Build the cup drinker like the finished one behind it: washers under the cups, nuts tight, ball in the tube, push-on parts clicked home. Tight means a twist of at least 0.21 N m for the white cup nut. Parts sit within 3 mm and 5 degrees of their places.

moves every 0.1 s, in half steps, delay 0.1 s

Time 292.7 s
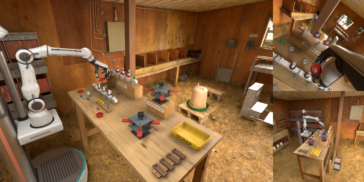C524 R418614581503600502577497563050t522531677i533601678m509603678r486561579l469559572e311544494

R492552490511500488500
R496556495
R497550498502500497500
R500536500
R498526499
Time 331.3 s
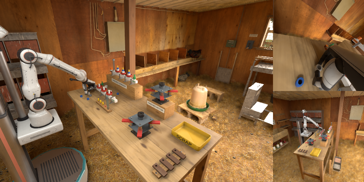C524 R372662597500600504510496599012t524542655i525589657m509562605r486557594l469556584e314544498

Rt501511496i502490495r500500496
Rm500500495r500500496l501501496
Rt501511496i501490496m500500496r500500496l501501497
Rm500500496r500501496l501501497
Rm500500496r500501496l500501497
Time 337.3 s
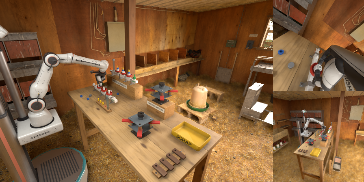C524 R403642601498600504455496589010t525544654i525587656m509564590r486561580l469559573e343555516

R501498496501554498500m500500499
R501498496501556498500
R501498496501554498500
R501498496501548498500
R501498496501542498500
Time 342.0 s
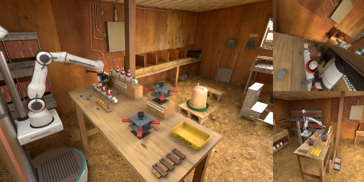C524 R409642603500600504498496600017t524539654i524592656m509562605r486557594l469556585e334550510

R478496489
R470496477
R463498479502500501500t504501500
R460498491
R461498507t504503500
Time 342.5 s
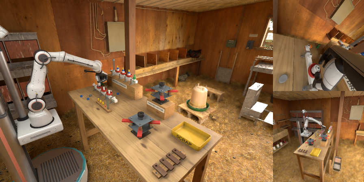C524 R404642603500600505497495600019t522537655i524593656m509562605r486557594l469556585e331549508

R471498521t503504499
R481498521t501504499
R486498488500492500500
R486498454500486500500
R494498435502490501500t498499500
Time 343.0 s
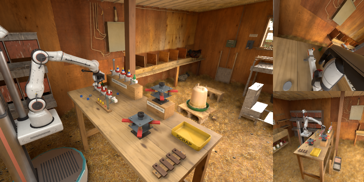C524 R397642605500600504495496600016t526541654i524594656m509562605r486557594l469556585e327548507

R505498440
R514498473
R519500508
R527500521497500500500
R533500519
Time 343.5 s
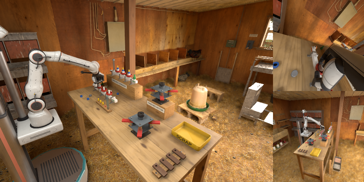C524 R398642596500600506490494599017t524540654i524593656m509562605r486557594l469556585e327547504

R541498504i499501500
R538498488
R530498475i500497499
R520500475501498498500
R512500504500492500500i501493498
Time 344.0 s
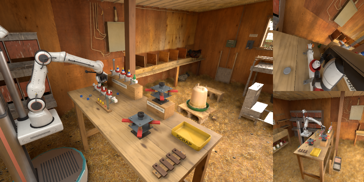C524 R407642597499600504490496599020t524539654i523599657m509562605r486557594l469556585e333549508

R510500534500486500500i501492498
R506500533
R500498510i500500501
Ri500502500
Ri500502500
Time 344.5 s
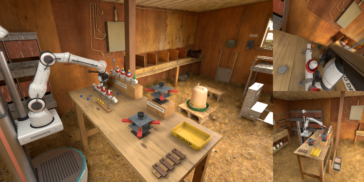C524 R409643602499600504483496599016t524540654i524592656m509562605r486557594l469556585e338552512

R499498502
R493498524
R486498541500498500500
R482500519
R480500486
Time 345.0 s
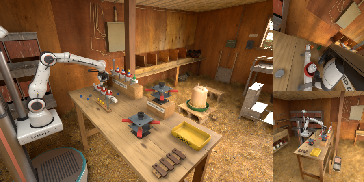C524 R408642607499600504483496598017t524540654i524594656m509562605r486557594l469556585e338553514

R472496470
R465498473
R460498487t505502500
R462498502
R469498517t504503499
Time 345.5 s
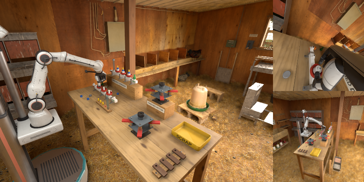C524 R402642602500600504483496598019t522537655i524594656m509562605r486557594l469556585e333550510

R477500518t502504499
R485500487500492500500t500503499
R493498451500486500500
R506496436502490501500t498500500
R514496442t498499500
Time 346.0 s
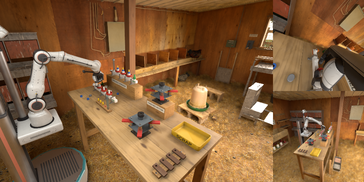C524 R396642601500600504478496597016t526541654i524594656m509562605r486557594l469556585e330548508

R517498475
R518498510
R522500525
R527500521
R536498508i499500501
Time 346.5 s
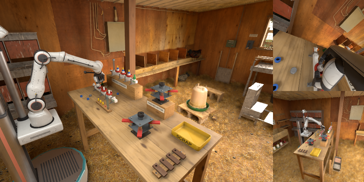C524 R400642598498600504476495597017t524540654i525594656m509562605r486557594l469556585e333549508

R538498495
R534500480
R526500477i500496499
R515500503500492500500i501494498
R502500538500486500500i501493498
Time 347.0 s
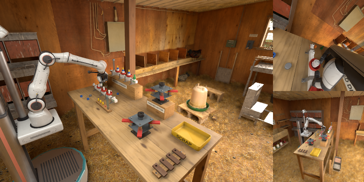C524 R409642597499600504476496597019t524540654i523598658m509562605r486557594l469556585e338552510

R489500558501490498500
R479498551501496498500i500501500
R479498517
R483498483
R479498468
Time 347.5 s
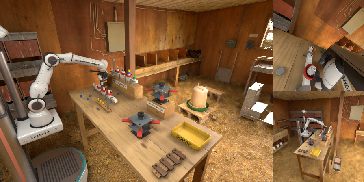C524 R406642608499600504469496595017t522539654i524593656m509562605r486557594l469556585e341554516

R469498468t504500501
R461498482t505502500
R461498497t505503500
R468498511
R475498514t501504499
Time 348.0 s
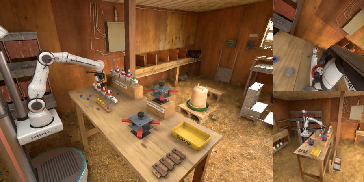C524 R399642603499600505469495595020t525537655i524594656m509562605r486557594l469556585e335551511

R486498485500492500500
R500496451500486500500t499502499
R513496436500490500500t498499500
R522498444499496502500
R520500478
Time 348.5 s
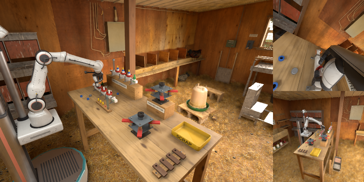C524 R396642599499600505463496593015t526541654i524594656m509562605r486557594l469556585e333550509

R516500511
R518500527
R523498526
R534498514
R537498499
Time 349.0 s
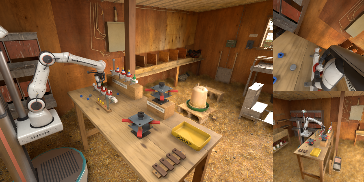C524 R402642599498600504462496592018t525539655i524595657m509562605r486557594l469556585e338552512

R533500484
R527500480501500498500i500496500
R513500506501492498500i500495499
R497502539500486500500i501493499
R481502555500490500500
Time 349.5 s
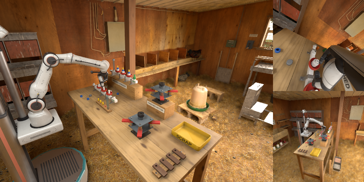C524 R409642599498600504460495592018t524539655i524595657m509562605r486557594l469556585e344555514

R472498547i500500499
R476496513i500502500
R485496480
R482498466502500501500
R476498464
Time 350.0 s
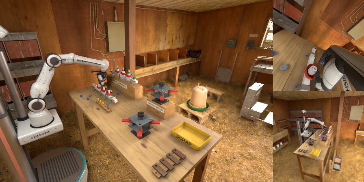C524 R405642607499600504456496590018t521539655i524594656m509562605r486557594l469556585e344556517

R481498475t505502499
R494498484t504503499
R501500491
Rt500501500
Rt499500500
